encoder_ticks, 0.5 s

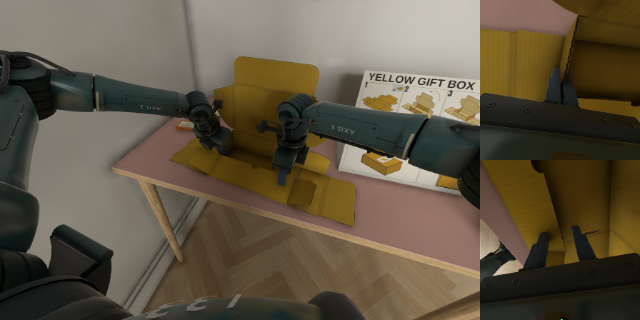R joints 94 -5 -103 62 -86 78 -20, 516 74 39, 10 -1 -99, 99 -7 10, 39. L joints 107 53 -124 96 -97 49 38, 555 293 32, 41 -6 -91, -15 -99 0, 2. Torso joints 299. Base. Head 24 41. Camera 101 32 436, 70 30 -65, 40 -92 0
3116,1993,876,2751,1074,2941,1822,39,3265,2654,639,3146,941,2609,2483,2,299,0,0,2048,2316,2514

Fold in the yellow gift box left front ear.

3093,1980,856,2725,1052,2916,1822,38,3244,2644,633,3125,962,2605,2460,0,297,0,0,2048,2316,2514
